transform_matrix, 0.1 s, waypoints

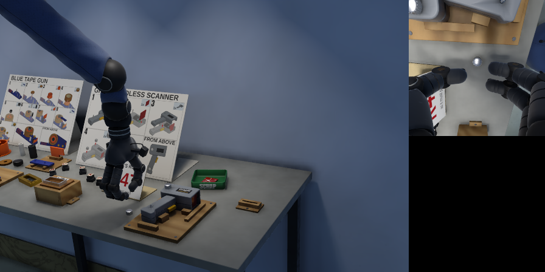R 590 -550 886, -1 0 -100, -78 63 1, 30, tips 0 -27 159, 15 26 160, -15 25 160. Camera -708 -585 1520, 93 -14 -34, -17 -98 -5
matrix: -0.626 -0.780 -0.009 0.590 -0.780 0.626 -0.001 -0.550 0.006 0.007 -1.000 0.886; gripper: 0.030; thumb: 0.000 -0.027 0.159; index: 0.015 0.026 0.160; middle: -0.015 0.025 0.160

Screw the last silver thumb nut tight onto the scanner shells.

matrix: -0.622 -0.783 -0.007 0.590 -0.783 0.623 -0.002 -0.549 0.006 0.005 -1.000 0.870
